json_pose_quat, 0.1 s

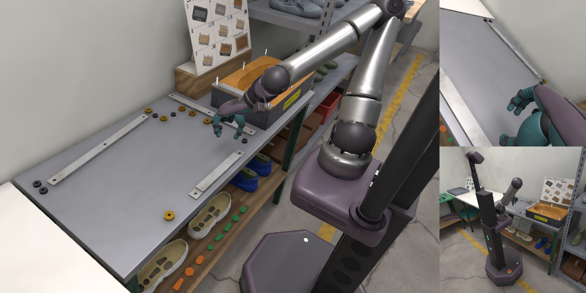R 399 119 923, 1 1 -100, 92 39 2, 40, tips 15 19 124, 24 74 125, 6 75 125, -10 40 66, -22 39 59. Base. Camera 0 777 1509, 42 -65 -64, -81 -59 7
{"arm": {"position": [0.399, 0.119, 0.923], "rotation": [0.003, 0.554, 0.832, 0.008], "gripper": 0.040, "thumb": [0.015, 0.019, 0.124], "index": [0.024, 0.074, 0.125], "middle": [0.006, 0.075, 0.125], "ring": [-0.010, 0.040, 0.066], "little": [-0.022, 0.039, 0.059]}, "base": [0.000, 0.000, 0.000]}

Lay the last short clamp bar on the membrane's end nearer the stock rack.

{"arm": {"position": [0.384, 0.156, 0.913], "rotation": [0.004, 0.633, 0.774, 0.007], "little": [-0.021, 0.039, 0.059]}}
